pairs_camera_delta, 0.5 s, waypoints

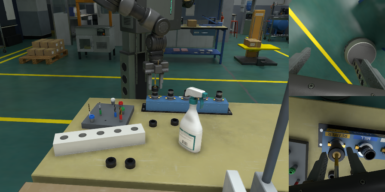R 52 -46 1077, 0 92 40, 97 -10 24, 42. L 648 -542 1422, 0 92 39, -79 24 -56, 110. Base. Camera 503, 0 -92 -39

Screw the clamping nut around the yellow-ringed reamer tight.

R: position x=+0 y=+0 z=+0 rotation rx=+0.0 ry=+5.3 rz=+2.3 grip=-17 | L: position x=+0 y=+0 z=+0 | base forward=+0 left=+0 turn_left=+0.0
